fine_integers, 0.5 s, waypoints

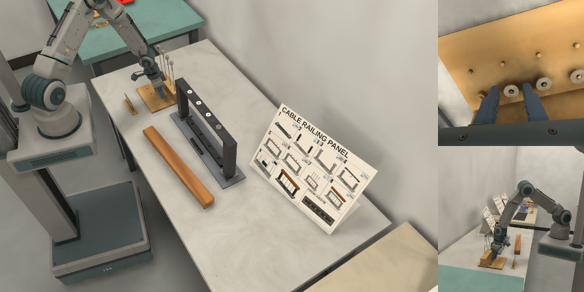R 484 250 30, 17 1 -98, -6 100 0, 32. Base. Camera 350 -1079 1220, 19 60 -77, 95 -31 0
48419,25006,3041,-875,29658,47,3206,0,0,0

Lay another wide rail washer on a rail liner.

48417,24990,3077,-806,29614,98,1406,5,2,-4
